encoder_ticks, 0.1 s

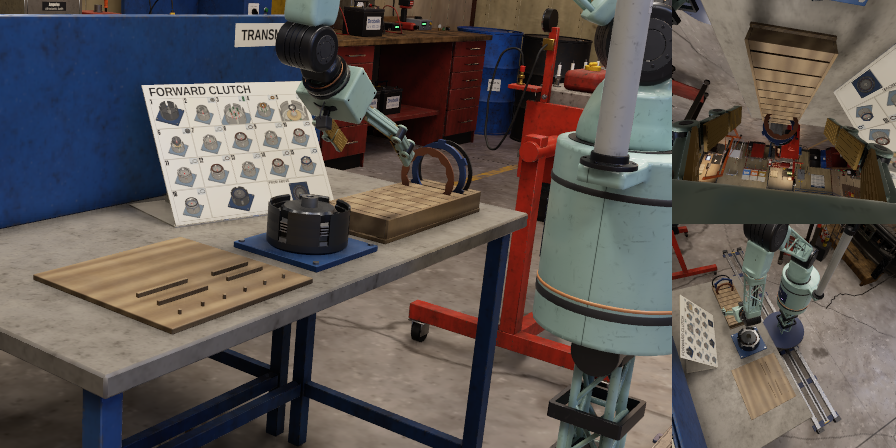R joints -30 47 129 -58 51 -4, 533 38 160, 1 -76 -65, 100 1 0, 155. Torso joints 241. Camera -522 1673 535, 55 -79 -27, -81 -59 8
1703,2584,3519,1393,2628,2004,155,241

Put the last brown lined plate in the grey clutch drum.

1781,2526,3573,1331,2524,1989,155,241
